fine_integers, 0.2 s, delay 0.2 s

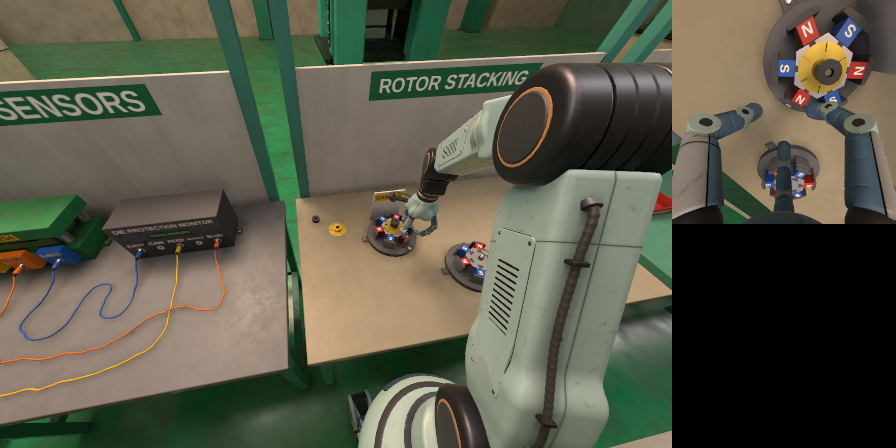R 460 -134 130, 2 3 -100, 51 -86 -2, 56, tips 0 -36 146, 32 18 146, -31 18 147. Base. Camera 47 196 700, 64 -12 -76, -18 -98 0
46044,-13367,12970,-30079,-8198,-345,5648,0,-3623,14629,3178,1835,14649,-3111,1770,14681,0,0,0

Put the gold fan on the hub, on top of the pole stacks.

52216,-4330,12661,-29041,-11475,-352,5678,0,-3623,14669,3220,1849,14658,-3136,1797,14688,-4,3,-2
